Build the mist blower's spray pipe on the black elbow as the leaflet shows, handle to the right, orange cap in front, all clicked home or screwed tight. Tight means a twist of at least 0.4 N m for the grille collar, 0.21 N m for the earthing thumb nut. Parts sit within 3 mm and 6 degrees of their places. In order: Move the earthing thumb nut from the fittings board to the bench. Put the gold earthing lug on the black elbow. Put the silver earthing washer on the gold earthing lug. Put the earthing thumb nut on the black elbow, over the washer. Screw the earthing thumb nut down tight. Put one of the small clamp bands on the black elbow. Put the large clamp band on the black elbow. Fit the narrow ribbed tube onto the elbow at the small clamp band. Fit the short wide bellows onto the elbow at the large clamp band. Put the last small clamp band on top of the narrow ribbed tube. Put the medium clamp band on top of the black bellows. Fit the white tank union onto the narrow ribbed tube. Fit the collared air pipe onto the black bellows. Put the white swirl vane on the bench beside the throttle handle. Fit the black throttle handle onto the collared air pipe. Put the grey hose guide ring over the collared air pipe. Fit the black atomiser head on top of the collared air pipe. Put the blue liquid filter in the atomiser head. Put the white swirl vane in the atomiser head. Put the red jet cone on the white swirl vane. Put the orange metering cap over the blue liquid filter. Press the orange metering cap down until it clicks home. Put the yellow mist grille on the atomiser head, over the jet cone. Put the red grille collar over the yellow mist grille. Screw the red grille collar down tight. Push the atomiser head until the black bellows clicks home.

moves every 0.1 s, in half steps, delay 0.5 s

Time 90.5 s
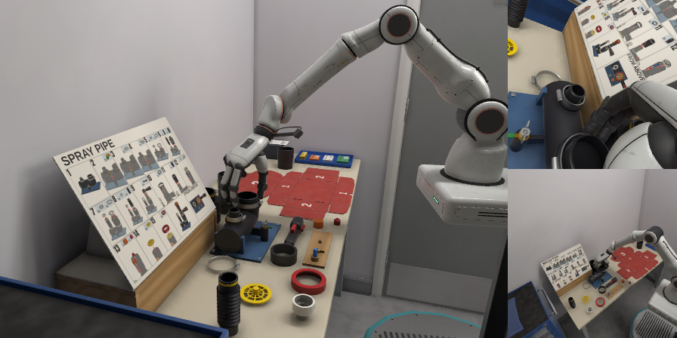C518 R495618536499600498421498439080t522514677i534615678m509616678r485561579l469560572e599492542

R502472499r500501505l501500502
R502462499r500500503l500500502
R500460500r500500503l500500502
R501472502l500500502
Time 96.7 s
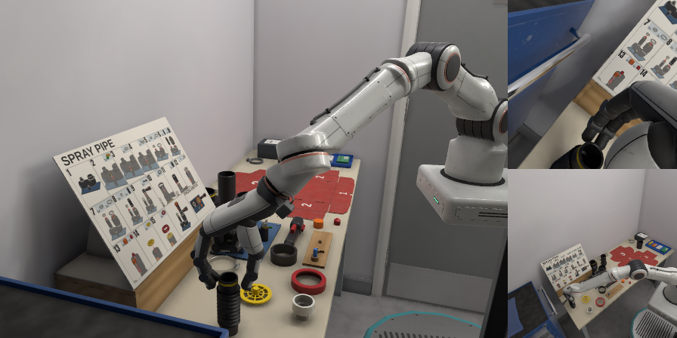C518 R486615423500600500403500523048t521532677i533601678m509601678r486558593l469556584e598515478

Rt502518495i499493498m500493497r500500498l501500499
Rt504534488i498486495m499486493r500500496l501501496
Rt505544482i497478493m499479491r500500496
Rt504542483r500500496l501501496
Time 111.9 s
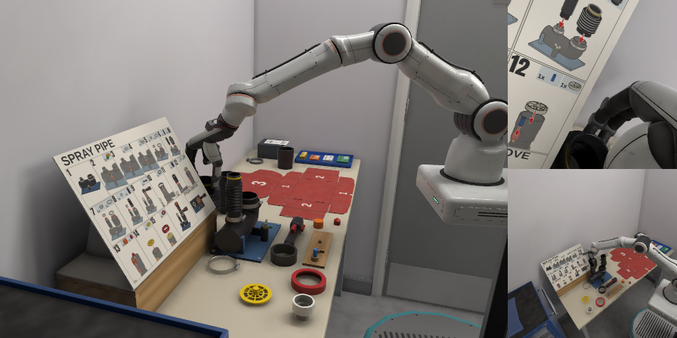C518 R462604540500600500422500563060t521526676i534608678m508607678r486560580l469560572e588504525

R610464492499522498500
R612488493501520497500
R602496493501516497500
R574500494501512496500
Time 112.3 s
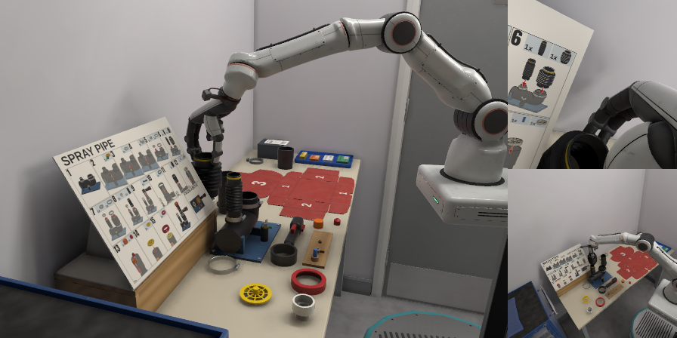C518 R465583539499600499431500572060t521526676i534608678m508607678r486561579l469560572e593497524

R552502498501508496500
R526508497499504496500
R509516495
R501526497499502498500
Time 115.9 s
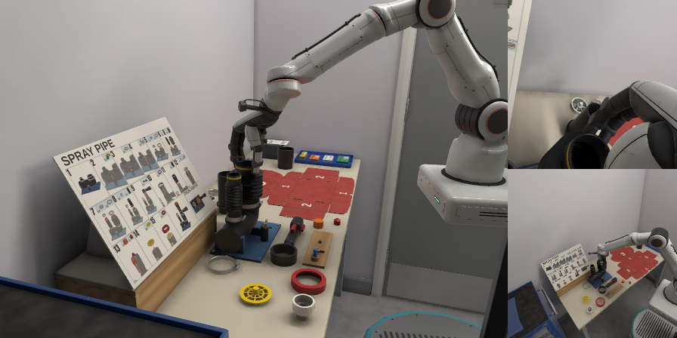C518 R495592536498600500448499586060t520525676i534606677m508606676r486561579l469560572e609482520

R504530501
R504520501
R504510501
R503504501
R502498499
R502496499
R502494499
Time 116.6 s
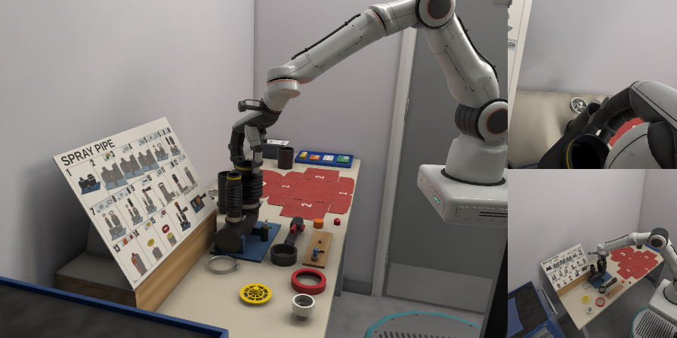C518 R495592536498600500448499586060t520524676i534606677m508606676r486561579l469560572e609482520

hold
hold
R503502501
R503508501
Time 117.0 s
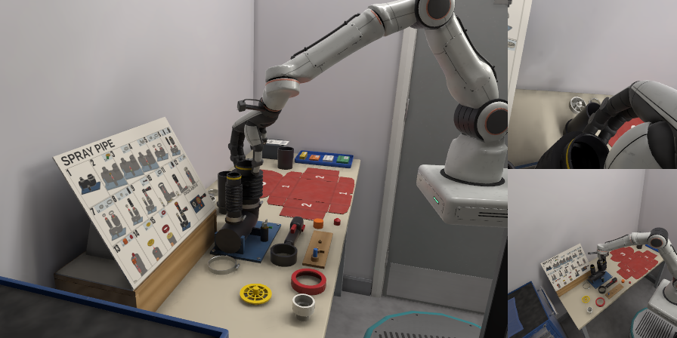C518 R495592536499600500448499586060t520524676i534606677m508606677r486561579l469560572e609482520

R503510501
hold
hold
Rt502524496i499489499m500489498
Rt500501500i500499500m500499500
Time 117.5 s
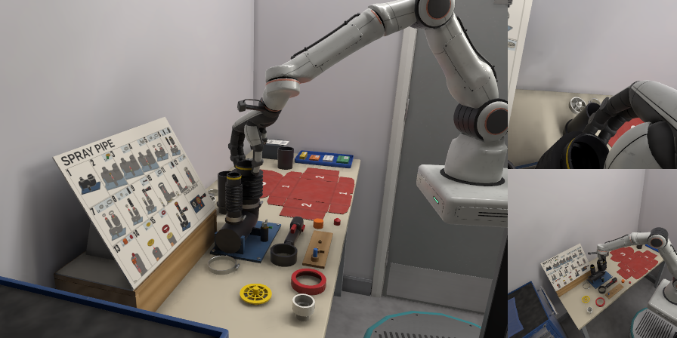C518 R495592536499600501448499586060t520525676i534606677m508606677r486561579l469560572e609482520

Rt500499500i500501500m500501500
Rt500499500i500502500m500502500
Rt500499500i500502500m500502500
Rt500498500i500503500m500502500
Rt501492500i500510501m500509501r500497504l501498505
Rt502492500i500514501m501513501r500496505l500498504
Rt502496500i500514500m501513500r500497506l501497508
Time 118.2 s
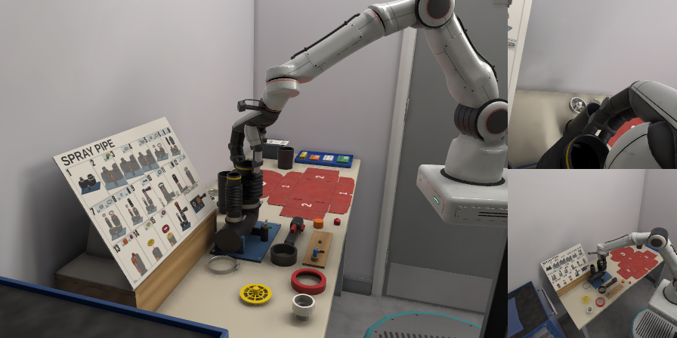C518 R495592536499600500448499586064t519522676i534607677m508607677r486561579l469560572e609482520

Ri500503500m501511501l500499505
R503494503t500501500i500496500m501507501r500500508l500500504
R503474501m500497500l501500502
R503452501i500497500m500494500r500500506l501500502
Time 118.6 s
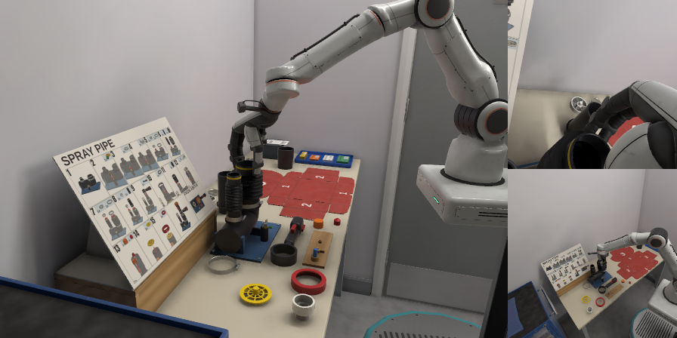C518 R495593536499600500448499586079t520515676i534617678m508613677r486558583l469558575e609482520

R503438501t500501500l501500502
R503430501i500499500m500497500l500500502
R503430501l500499502
R503442501
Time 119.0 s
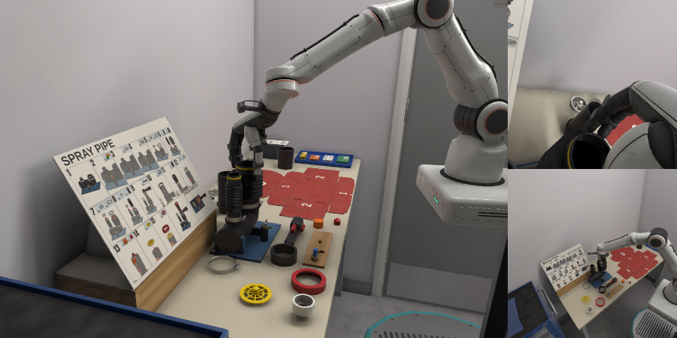C518 R495592536500600500448500586085t521515676i534619678m509624678r486557590l469557581e609482520

R501454502l501499501
R503472501
hold
hold
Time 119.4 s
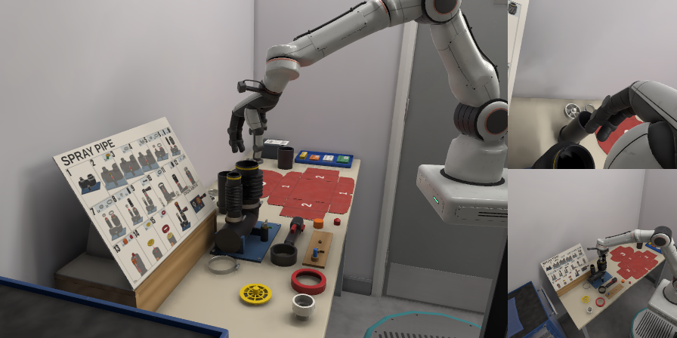C518 R495578536499600500448500586081t521516676i534617678m509618678r486557594l469556583e613479521

hold
hold
B500499500
B500493500
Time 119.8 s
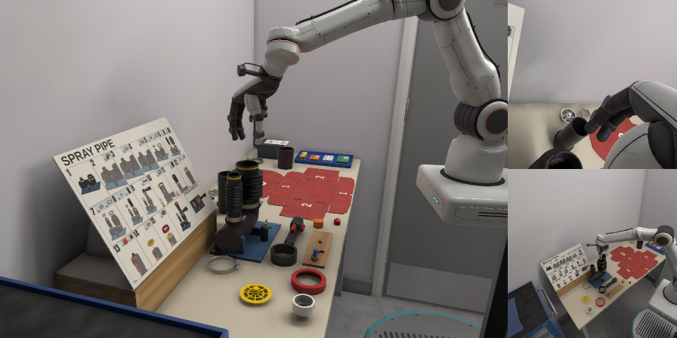C518 R495570536500600500448500586080t521516676i534617678m509617678r486557594l470555585e616477521

B501480500
R502498506 B502466500
B503453500
B503445500
B503441500
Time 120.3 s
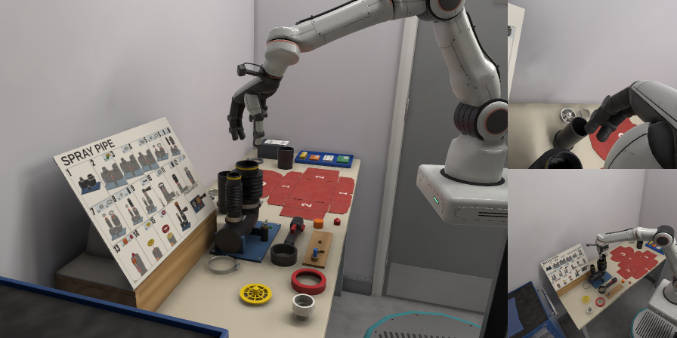C518 R495570536500600500448500586080t521516676i534617678m509617678r486557594l470555585e616477521

B502441500
B502444500
B502450500
B502460500
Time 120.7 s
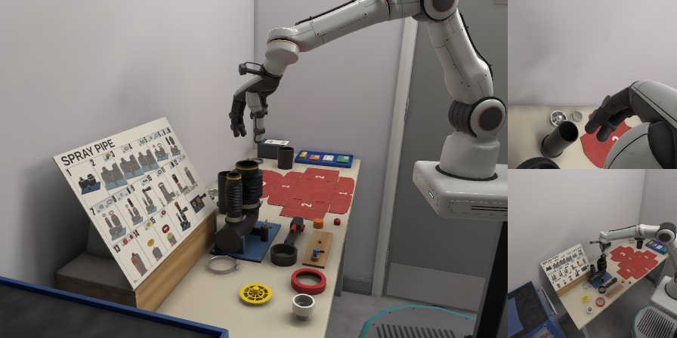C518 R496570550500600500448500586080t521516676i534617678m509617678r486557594l470555585e617477535

B502473500
B501487500
hold
hold
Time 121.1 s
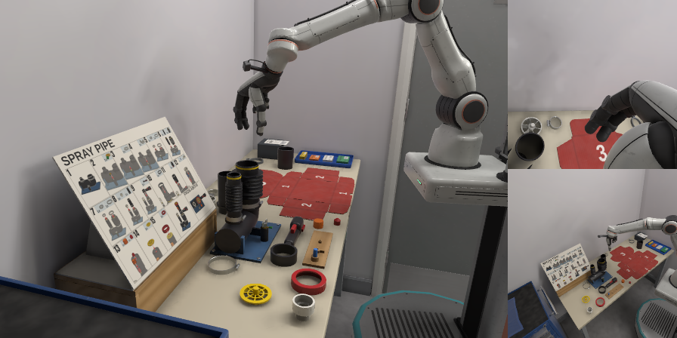C518 R498570575500600500448500586080t521516676i534617678m509617678r486557594l470555585e619477560

hold
hold
R493504509t500501500i500499500m500499500
R480516516t500507500i500493500m500493500
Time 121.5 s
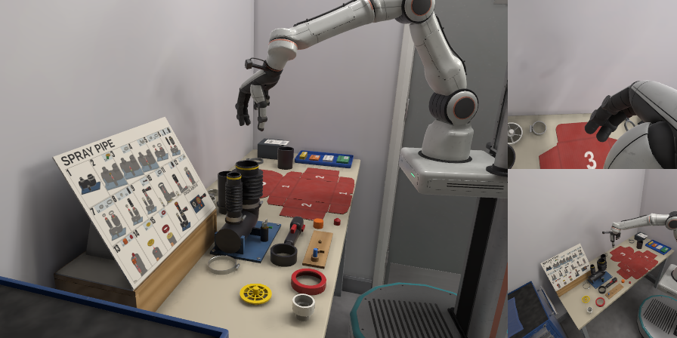C518 R499570589500600499448500586080t521516676i534617678m509617678r486557594l470555585e620477573

R465544526500502500500t500512500i500488500m500488500
R453574534500504500500t501510500i500495500m500496500r500500498l500501499
R444592540t500499500i500499500m500499500r500500499l500501500
R440598541501504502500t500501500i500497500m500497500
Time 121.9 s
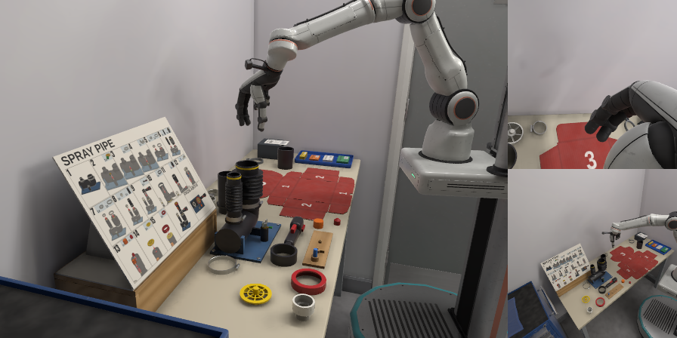C518 R499570587500600500448500586080t521516676i534617678m509617678r486557594l470555585e620477573

R439598543t500509499i499493499m500494499l501500500
R437600544499504504500t502528495i499486498m500487497r500501496l501500497
R437602544499504504500t500501500i501500500m500499500r500500501l500499500
R439598542501504504500i501504501
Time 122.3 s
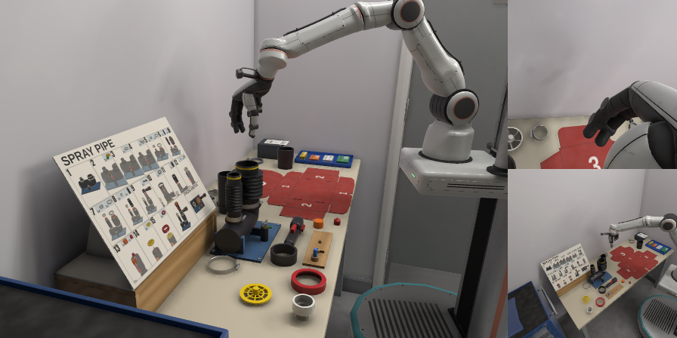C518 R492580593501600500450500586060t521526676i534608678m509608678r486557594l470555584e611483574

R444592540501504504500
R451582535m500502501
R468564522
R485548512
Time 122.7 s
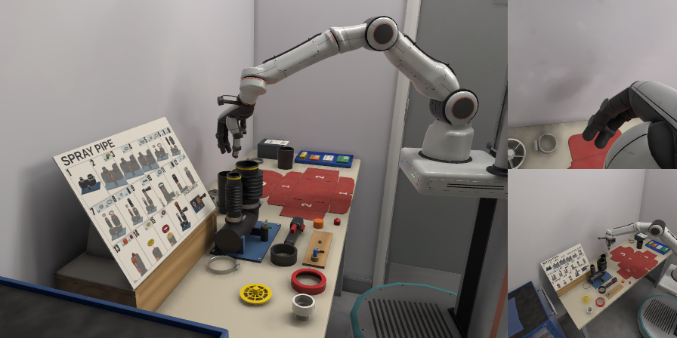C518 R476605603501600500452501588035t522542674i533598677m509599676r486558591l470556583e591505577

R493522505501500502500
R495508504i501505500
Ri502506500
Ri502507500
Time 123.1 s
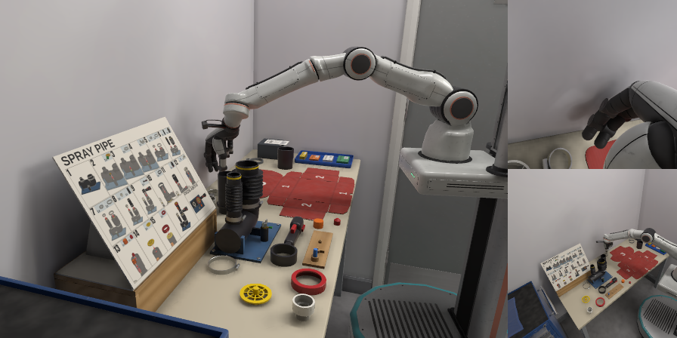C518 R465624611501600500454501589054t521529676i534604678m509605678r486557594l469555584e581526580

R501498504i503508501
R515492501i503509501
R533486498i503509500
R564488494i501503500
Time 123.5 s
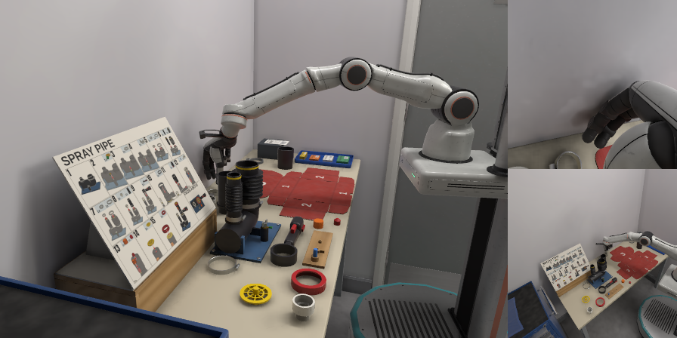C518 R464629611499600501455499589052t521529676i532600678m509605678r486557594l469555584e581528580

R583500489497500499500i499497500
R577504489
R557504492i499497500
R532502495
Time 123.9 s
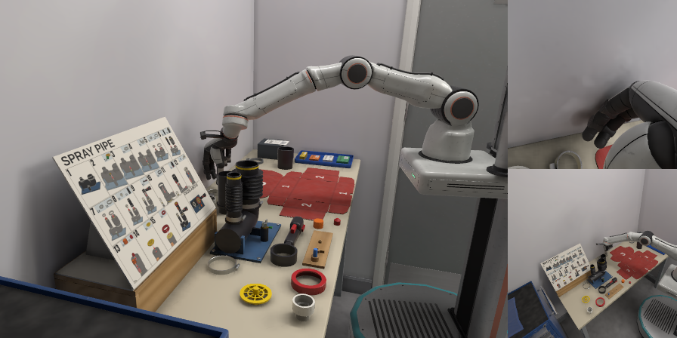C518 R465629611499600501455498589055t521529676i534606679m509605678r486557594l469555584e581526580

R512500498i500499500
hold
hold
hold
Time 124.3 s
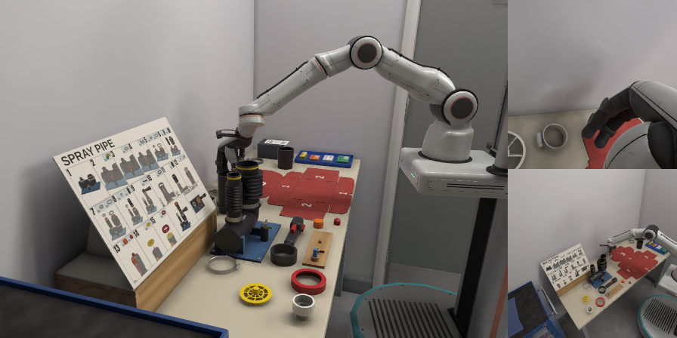C518 R481628609499600500454499589056t521528676i534606678m509605678r486557594l469555584e589508579

hold
R502498499
hold
hold
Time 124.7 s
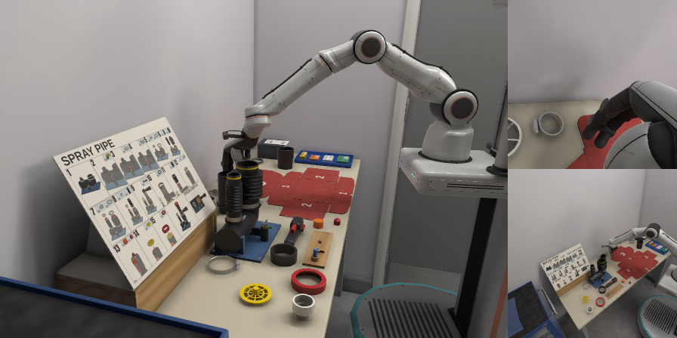C518 R483629608499600500454500589055t521528676i534605678m509605678r486557594l469555584e590507579

hold
Rt500499501i499502500
Rt500491502i498511502m499489495
Rt500476502i494527502m498465470
Rt500465500i493534500m499462448
Rt500467497i492529496m501475442
Ri493516496m502491466
Rm501499483
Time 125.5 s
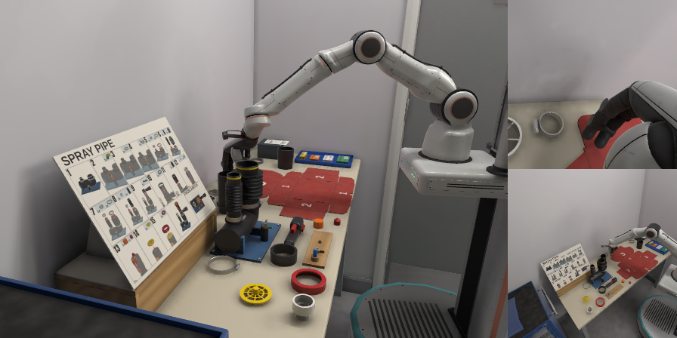C518 R483629608500600500454500589056t521528676i534605678m509605678r486557594l469555584e590508579

Rm500499492
Rm500500495
R500494500t500508501i500495501
R494484502499498503500t500514501i500490502
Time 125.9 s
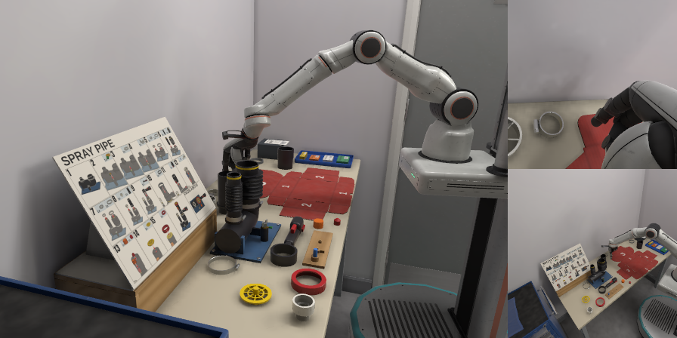C518 R483629608500600500454500589089t521492677i526642678m508564624r486557594l469555584e590508579

R483480506496496508500t500514501i500488501
R467486510491494516500t500511500i500493499
R452494513487492522500t500512500i500496498
R442496517485490524500t500512500i500494499
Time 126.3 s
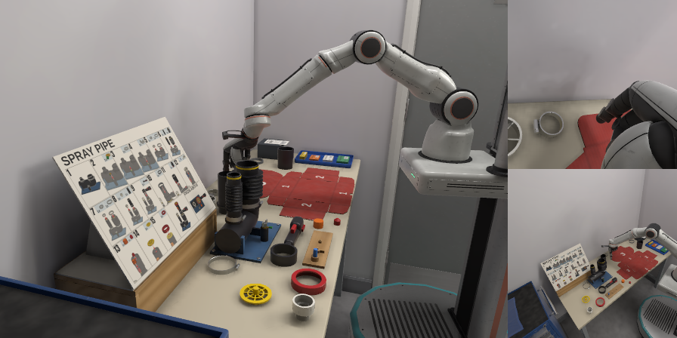C518 R483629608500600500454500589099t521485675i521648676m509562606r486557594l469555584e590508579

R444496516485490524500t500511500i500489500
R450500516487492524500t500510500i500488500
R464506511490494519500t500509500i500488500
R481514507493498511500t500509500i500489500
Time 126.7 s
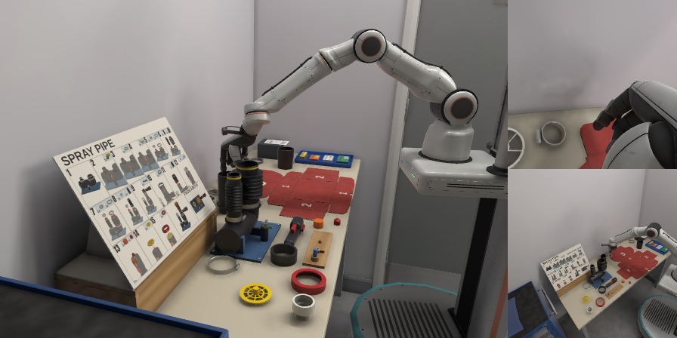C518 R478626609494600497452500588075t521501677i522632679m509562606r486557594l469555584e590507581

R494516502t500508500i500489500
R500508500t500507499i500491499m500500498r500500499l501501499
Rt500498500i500499500m500500499r499500500l501500500
Rt500501500i500499500m500500501
